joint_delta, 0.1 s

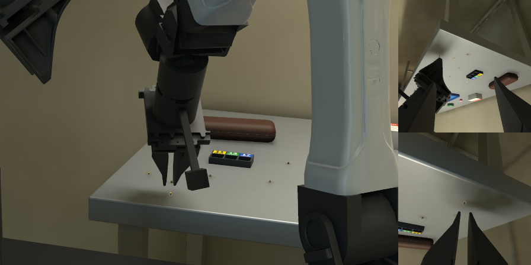R joints 42 10 122 13 101 15, 369 -54 26, 55 23 -80, -39 92 -1, 11. L joints 24 -8 108 47 71 -23, 345 129 164, 34 -51 -79, 80 59 -4, 75. Camera -463 -260 332, 94 19 -27, 21 -98 5

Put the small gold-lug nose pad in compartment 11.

R499506506488500500501
